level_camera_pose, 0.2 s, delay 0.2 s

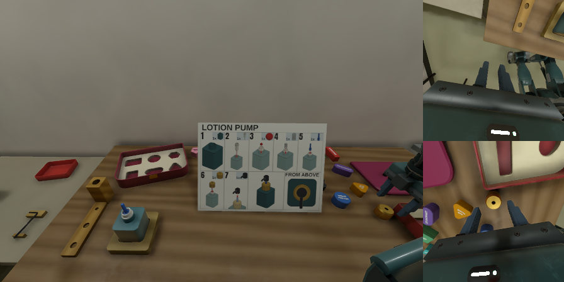R 560 449 317, -1 100 0, 6 1 -100, 59. L -467 300 118, 1 100 0, 100 -1 -1, 22. Base. Head -15 34. Camera 513, 0 57 82, 100 0 0
R640612329499600500506501400059 L383575279501600500600499499022 B500500500 E500500

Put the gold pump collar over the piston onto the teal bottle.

R640621329 L383575280
